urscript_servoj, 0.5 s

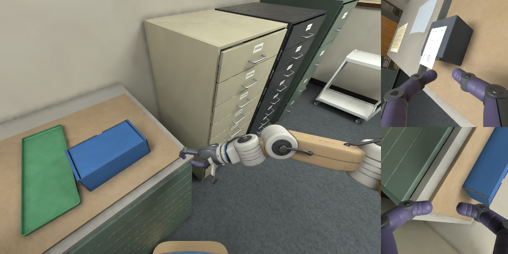R joints 61 30 -83 106 -34 -18 59, 393 17 70, 25 74 -62, 1 64 77, 29, tips 0 -23 130, 0 23 131. L joints 33 113 -97 125 -71 -67 -93, -39 738 128, -22 85 -47, 68 -21 -71, 20, tips 0 19 146, 0 -18 147. Torso joints 602. Base. Head 0 46. Camera 95 2 553, 70 0 -72, 0 -100 0
servoj([1.0673, 0.5303, -1.4460, 1.8467, -0.5904, -0.3065, 1.0277]) # right
rq_move(196) # right
set_thumb([0.000, -0.023, 0.130]) # right
set_index([0.000, 0.023, 0.131]) # right
servoj([0.5798, 1.9736, -1.6910, 2.1904, -1.2428, -1.1751, -1.6191]) # left
rq_move(214) # left
set_thumb([0.000, 0.019, 0.146]) # left
set_index([0.000, -0.018, 0.147]) # left
set_torso([0.602])
set_base([0.000, 0.000, 0.0000])
set_head([-0.0008, 0.7996])

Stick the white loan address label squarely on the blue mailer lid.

rq_move(195) # right
servoj([-0.2017, 1.8207, -1.6195, 2.0031, -0.3730, -1.4268, -2.2420]) # left
rq_move(191) # left
set_thumb([0.000, 0.024, 0.146]) # left
set_index([0.000, -0.024, 0.147]) # left
set_head([-0.0037, 0.7982])
